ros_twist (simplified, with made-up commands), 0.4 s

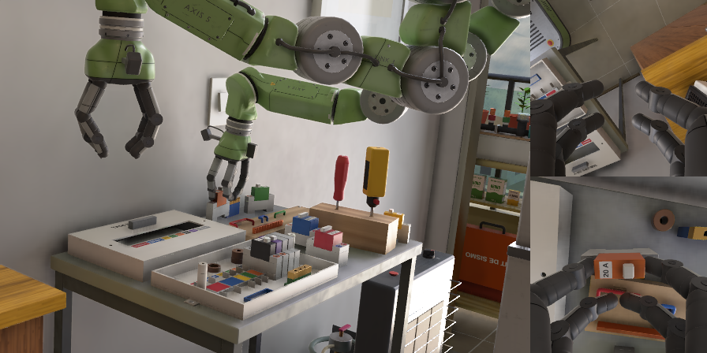R 628 -13 923, 13 3 -99, 19 -98 0, 39, tips 19 -26 147, 18 29 146, -18 8 141, -18 -9 141. L 378 553 1129, 0 -1 -100, 53 85 0, 29, tips 18 23 146, 18 -22 146, -18 -22 146, -18 22 146. Base. Camera -369 1241 1313, 57 -80 -21, -80 -59 8

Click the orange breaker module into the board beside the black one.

right_twist: {linear: {x: -0.015, y: 0.050, z: 0.133}, angular: {x: -0.04, y: -0.03, z: -0.28}}
right_gripper: {position: 0.024}
right_thumb: {thumb_x: 0.000, thumb_y: 0.000, thumb_z: 0.000}
right_index: {index_x: 0.000, index_y: 0.000, index_z: 0.000}
right_middle: {middle_x: 0.000, middle_y: 0.000, middle_z: 0.000}
right_ring: {ring_x: 0.000, ring_y: 0.000, ring_z: 0.000}
left_twist: {linear: {x: 0.000, y: 0.001, z: -0.001}, angular: {x: 0.00, y: 0.00, z: 0.00}}
left_gripper: {position: 0.029}
left_thumb: {thumb_x: 0.000, thumb_y: 0.000, thumb_z: 0.000}
left_index: {index_x: 0.000, index_y: 0.000, index_z: 0.000}
left_middle: {middle_x: 0.000, middle_y: 0.000, middle_z: 0.000}
left_ring: {ring_x: 0.000, ring_y: 0.000, ring_z: 0.000}
cmd_vel: {linear: {x: 0.000, y: 0.000}, angular: {z: 0.000}}
